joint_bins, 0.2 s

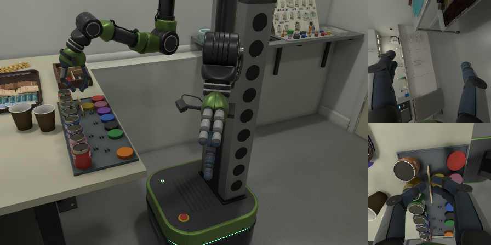R joints -17 -1 115 -11 -76 -165, 493 -115 837, 0 0 -100, -100 -1 0, 11, tips 0 -15 145, 12 13 146, -12 13 146. L joints 58 -9 134 0 -102 0, 323 600 952, 48 75 -46, -25 -38 -89, 126, tips 0 75 145, 12 -74 147, -12 -74 147. Torso joints 588. Base. Camera 573 1020 1306, -36 -79 -50, -91 41 3

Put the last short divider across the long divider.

128 126 120 127 138 130 23 128 128 128 128 128 128 128 128 128 128 128 128 128 128 128 255 128 128 128 128 128 128 128 128 128 128 128 128 128
